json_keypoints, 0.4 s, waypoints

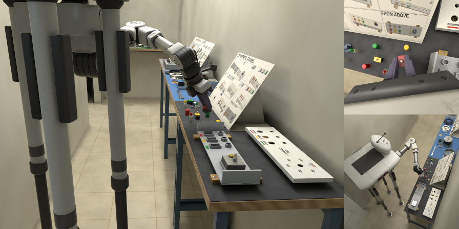R 452 -379 92, 37 -36 -86, -71 -70 -1, 17. Base. Camera -611 -528 405, 91 25 -32, 27 -96 3
{"arm": {"points": [408.2, -335.4, 194.8, 465.6, -366.0, 92.2, 439.2, -391.9, 91.9]}, "base": [0.0, 0.0, 0.000]}

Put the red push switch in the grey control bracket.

{"arm": {"points": [324.2, -347.4, 193.9, 360.7, -398.4, 91.1, 342.6, -407.4, 91.1]}}
